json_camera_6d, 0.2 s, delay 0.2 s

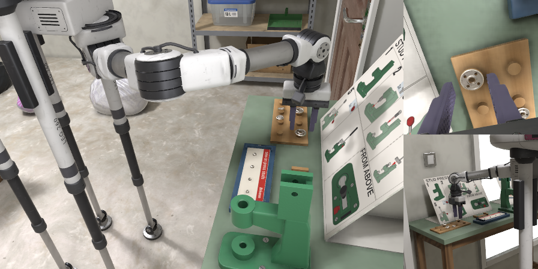R 268 -25 910, 8 79 60, -97 -9 24, 39. Camera 596, -8 -79 -60
{"arm": {"position": [0.268, -0.025, 0.910], "rotation": [-0.245, 0.603, -0.759, -0.966, -0.088, 0.242], "gripper": 0.039}}

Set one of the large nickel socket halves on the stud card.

{"arm": {"position": [0.268, -0.019, 0.915], "rotation": [-0.245, 0.604, -0.758, -0.966, -0.087, 0.242], "gripper": 0.039}}
